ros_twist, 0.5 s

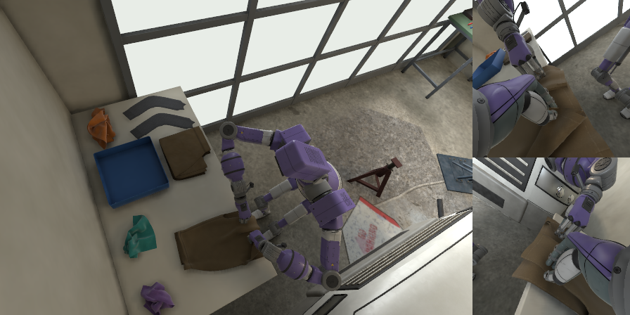R 378 -4 19, 1 6 -100, 9 99 6, 12, tips 15 33 125, 21 61 126, 4 60 125, -13 61 122. L 380 144 22, -1 7 -100, -4 100 7, 1, tips 15 -41 123, 21 -56 125, 4 -57 125, -13 -54 122. Base. Camera 790 240 1469, -33 -36 -87, -88 45 15

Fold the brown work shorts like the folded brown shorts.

right_twist: {linear: {x: 0.000, y: 0.001, z: 0.008}, angular: {x: 0.06, y: 0.00, z: 0.00}}
right_gripper: {position: 0.017}
right_thumb: {thumb_x: 0.000, thumb_y: -0.007, thumb_z: 0.001}
right_index: {index_x: 0.000, index_y: 0.006, index_z: -0.001}
right_middle: {middle_x: 0.000, middle_y: 0.005, middle_z: 0.002}
right_ring: {ring_x: 0.000, ring_y: 0.006, ring_z: 0.000}
left_twist: {linear: {x: 0.000, y: -0.002, z: 0.000}, angular: {x: 0.00, y: 0.00, z: 0.00}}
left_gripper: {position: 0.002}
left_thumb: {thumb_x: 0.000, thumb_y: -0.002, thumb_z: 0.001}
left_index: {index_x: 0.001, index_y: 0.000, index_z: 0.001}
left_middle: {middle_x: 0.000, middle_y: 0.000, middle_z: 0.000}
left_ring: {ring_x: 0.002, ring_y: 0.003, ring_z: 0.000}
cmd_vel: {linear: {x: 0.000, y: 0.000}, angular: {z: 0.000}}
